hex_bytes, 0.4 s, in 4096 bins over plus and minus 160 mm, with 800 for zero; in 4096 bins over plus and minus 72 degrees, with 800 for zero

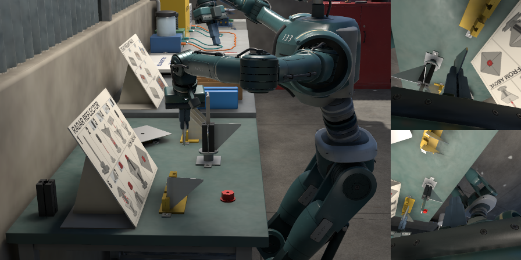R 68 309 2079, 22 94 -26, 76 0 65, 0. L -41 485 1657, -4 93 36, -99 1 -11, 1. Base. Camera 664, -1 29 96, 100 2 0

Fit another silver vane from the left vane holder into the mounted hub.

800800800800800800FFF47B79887997F81BBECFF6800800800
